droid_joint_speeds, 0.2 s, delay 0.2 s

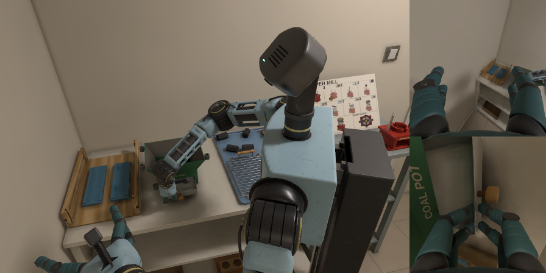R joints 74 21 -105 78 -121 82 127, 524 -157 39, 18 -36 -91, -46 79 -40, 0, tips 19 -7 131, 19 7 130, -19 7 130, -19 -7 130. L joints -1 41 68 132 -80 89 -98, 368 394 489, 88 -43 -21, -43 -90 7, 112, tips 19 66 131, 19 -66 131, -19 -66 131, -19 66 131. Torso joints 803. Base. Camera 52 622 897, 30 -79 -54, -95 -32 -6

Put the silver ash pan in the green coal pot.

[0.00, 0.02, 0.00, -0.01, 0.00, -0.02, -0.03, 1.00, 0.000, 0.000, 0.000, 0.000, 0.000, 0.000, 0.000, 0.000, 0.000, 0.000, 0.000, 0.000, 0.00, 0.00, 0.00, 0.00, 0.00, 0.00, 0.00, 0.00, 0.000, 0.000, 0.000, 0.000, 0.000, 0.000, 0.000, 0.000, 0.000, 0.000, 0.000, 0.000, 0.000, 0.000, 0.000, 0.00]
